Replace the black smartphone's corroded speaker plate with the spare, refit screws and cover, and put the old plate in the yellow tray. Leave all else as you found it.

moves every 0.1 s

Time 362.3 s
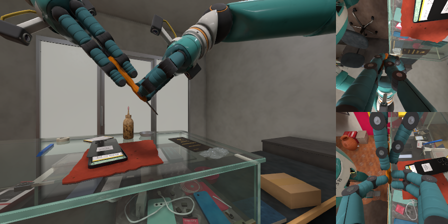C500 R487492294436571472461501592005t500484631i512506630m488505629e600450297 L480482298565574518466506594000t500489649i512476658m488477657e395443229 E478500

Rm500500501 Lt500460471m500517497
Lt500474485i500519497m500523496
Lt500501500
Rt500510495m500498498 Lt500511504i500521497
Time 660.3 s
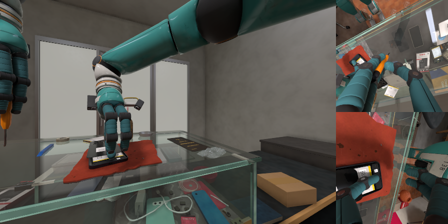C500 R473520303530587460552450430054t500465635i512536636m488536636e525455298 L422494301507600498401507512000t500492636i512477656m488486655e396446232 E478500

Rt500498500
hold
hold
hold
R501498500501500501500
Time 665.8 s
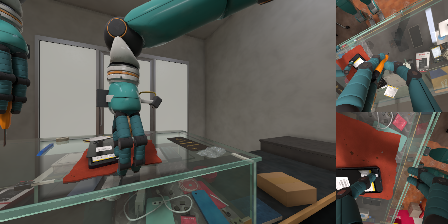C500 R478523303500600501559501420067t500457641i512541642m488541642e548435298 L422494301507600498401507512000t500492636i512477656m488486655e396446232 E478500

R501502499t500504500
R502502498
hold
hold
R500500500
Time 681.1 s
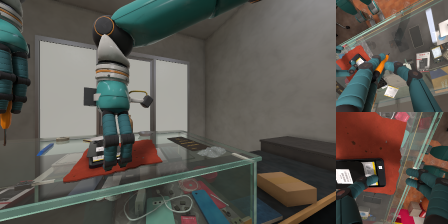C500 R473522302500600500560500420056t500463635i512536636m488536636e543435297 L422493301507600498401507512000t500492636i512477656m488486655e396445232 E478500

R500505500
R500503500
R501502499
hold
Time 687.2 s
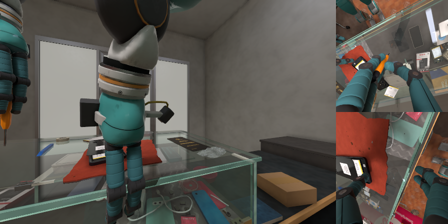C500 R477526296476591533554541427100t500441646i512558647m488557647e545420286 L422494301507600498401507512000t500492636i512477656m488486655e396445231 E478500

hold
hold
hold
R500501501t500491500i500509500m500509500
R499502502m500510500
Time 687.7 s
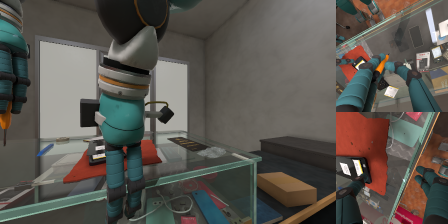C500 R477527296476591533554541427110t500436646i512563647m488562647e545420286 L422494301507600498401507512000t500493636i512477656m488486655e396445232 E478500

R499502503i500507500
R499502503
R499502503
R499502502
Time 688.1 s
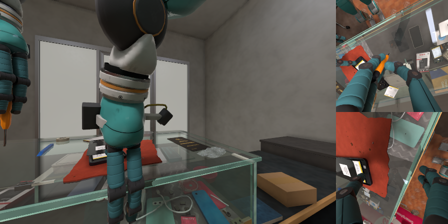C500 R477527297476591533554541427118t500432645i512567647m488567647e544421287 L422494301507600498401507512000t500492636i512477656m488486655e396445232 E478500

R500501501
hold
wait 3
R500501500
R500502500
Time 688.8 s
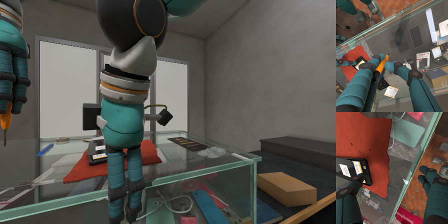C500 R477528297476591533554541427118t500432645i512567647m488567647e544421287 L422494301507600498401507512000t500492636i512477656m488486655e396445232 E478500

R500503500
R500503500
R500503500
hold
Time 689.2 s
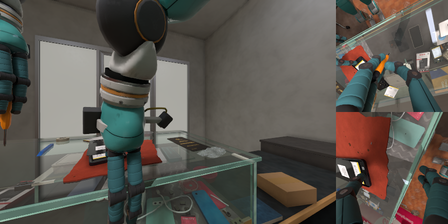C500 R477529297476591533554541427118t500432645i512567647m488567647e544422288 L422494301507600498401507512000t500493636i512477656m488486655e396445232 E478500

R500501500
R500501500
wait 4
R500501500
hold
hold
hold
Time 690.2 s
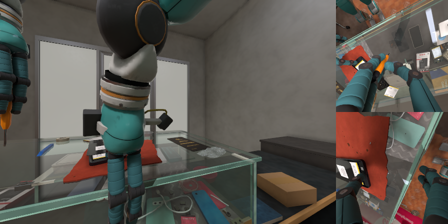C500 R477529297476591533554541427119t500431645i512567647m488567647e543422288 L422494301507600498401507512000t500492636i512477656m488486655e396445232 E478500

hold
hold
hold
R499501501
hold
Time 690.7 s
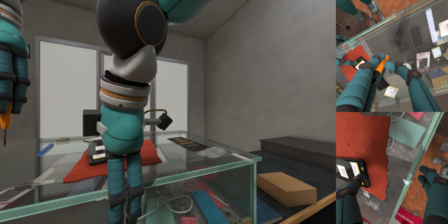C500 R477530297475591533554541427119t500431645i512567647m488567647e543422288 L422494301507600498401507512000t500493636i512477656m488486655e396445232 E478500

hold
R500500500
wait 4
R499501501
Rt500499500
hold
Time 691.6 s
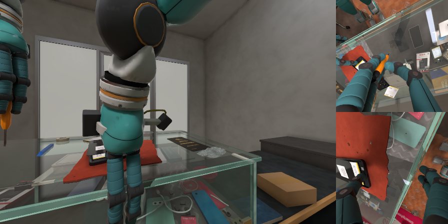C500 R476530298475591533554541427119t500431645i512567647m488567647e543422288 L422494301507600498401507512000t500492636i512477656m488486655e396445232 E478500

R500500501
hold
Rt500501500
hold
hold
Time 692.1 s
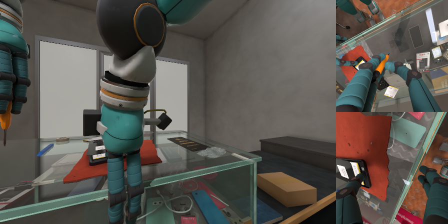C500 R476529298476591533554541427120t500430645i512567647m488567647e543422288 L422494301507600498401507512000t500493636i512477656m488486655e396445232 E478500

R500495499
R500490499499500499500
R500486500494500495500
R500485502489500492500
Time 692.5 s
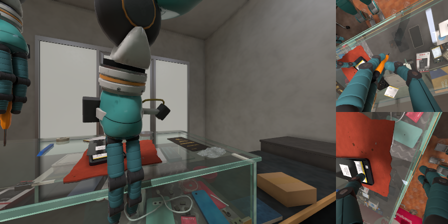C500 R477525298480594528556534424119t500431645i512567647m488567647e545421288 L422494301507600498401507512000t500492636i512477656m488486655e396445232 E478500

R499485501486500490500
R500487501484500489500
R500486501484500489500e499514511
R500487500485499490500e494512508
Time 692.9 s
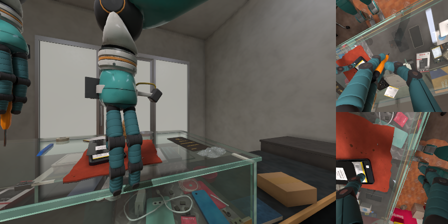C500 R477518298496600505559507420119t500431645i512567647m488567647e547426292 L422494301507600498401507512000t500492636i512477656m488486655e396445231 E478500

R499492499491499494500
hold
R500499500
R500500500500500500500
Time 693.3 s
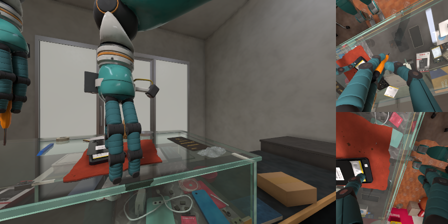C500 R477517297500600500560500420119t500431645i512567647m488567647e546428294 L422493301507600498401507512000t500493636i512477656m488486655e396445232 E478500

hold
R500500501t500505500i500496500m500496500
R499500502t500513500i500488500m500489500
R498501503m500489500
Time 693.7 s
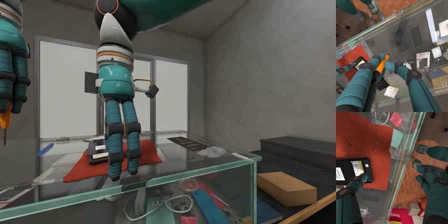C500 R476517298500600500560500420103t500439645i512560647m488560647e546428294 L422493301507600498401507512000t500493636i512477656m488486655e396445232 E478500

R498501503t500508500i500489500m500489500
R498501504t500505500i500489500m500489500
R497501504t500505500i500488499m500489499
R497501504t500506500i500489495m500489495
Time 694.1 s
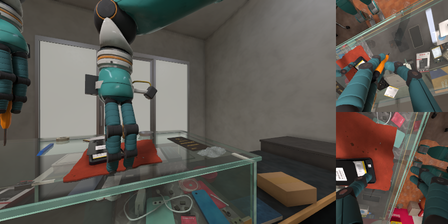C500 R475518299500600500560500420082t500447645i512546646m488546646e545429294 L422493301507600498401507512000t500492636i512477656m488486655e396445232 E478500

R498501503t500507500i500488490m500488490
R498501503t500508498i500494493m500494493
R497501504t500509495i500497495m500497495
R497501504t500509492
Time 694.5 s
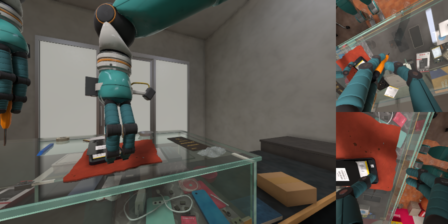C500 R474518301500600500560500420062t500458642i512536637m488537638e544430295 L422493301507600498401507512000t500492636i512477656m488486655e396445232 E478500

R497501503t500507497i500497498m500497498
R498501503t500509503i500492497m500492497
R498501504t500499500i500501500m500500499
R498501504t500502497i500501500m500499500
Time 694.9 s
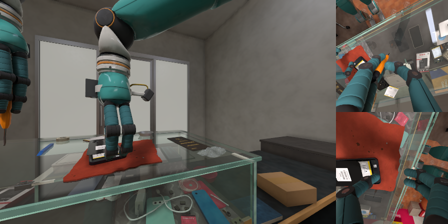C500 R473518303500600500560500420052t500464641i512533636m488533635e543431295 L422493301507600498401507512000t500493636i512477656m488486655e396445232 E478500

R497501503t500497495i500504501m500504501
R497501503t500499496
R497500504
R498500504
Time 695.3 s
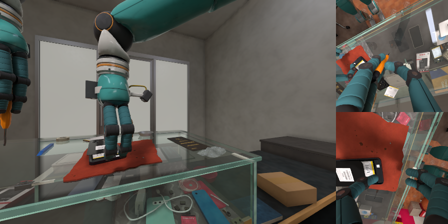C500 R472519304500600500560500420056t500463636i512536636m488536636e542433296 L422493301507600498401507512000t500493636i512477656m488486655e396445232 E478500

R498501503t500500499
R498501503
R498501502
hold
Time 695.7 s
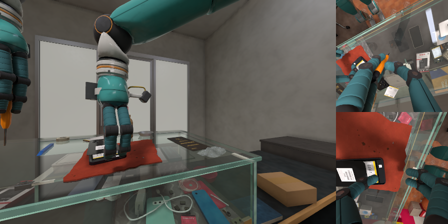C500 R471519305500600500560500420056t500463635i512536636m488536636e541433296 L422493301507600498401507512000t500492636i512477656m488486655e396445232 E478500

R500500500
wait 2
R499504501e497499498
R498508502500499500500
R499509501
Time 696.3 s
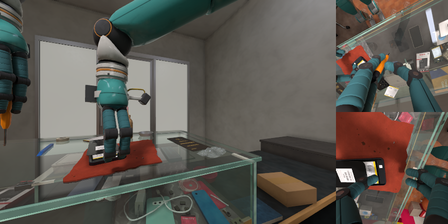C500 R470521305500600500560500420056t500463635i512536636m488536636e540434296 L422493301507600498401507512000t500492636i512477656m488486655e396445231 E478500

R500509500
R500506500
R500503500
R500502500
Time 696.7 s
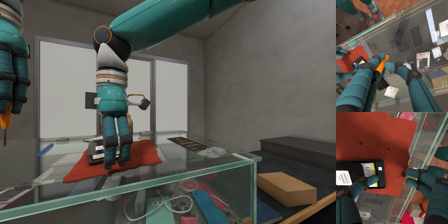C500 R471524305500600500561500420056t500463635i512536636m488536636e540435296 L422494301507600498401507512000t500493636i512477656m488486655e396445232 E478500

R500502500
R501502499
hold
R501501499
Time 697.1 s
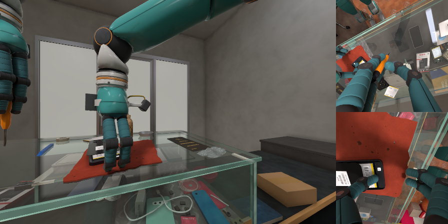C500 R471524305500600500561500420055t500463635i512536636m488536636e540436297 L422494301507600498401507512000t500492636i512477656m488486655e396445232 E478500

R501501499
R501502499
R501502499
R501502498
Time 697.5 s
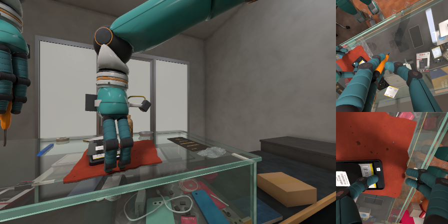C500 R471524305500600500561500420056t500462635i512536636m488536636e540435297 L422494301507600498401507512000t500492636i512477656m488486655e396445232 E478500

Rt500500501
R501502499
R502502498
hold
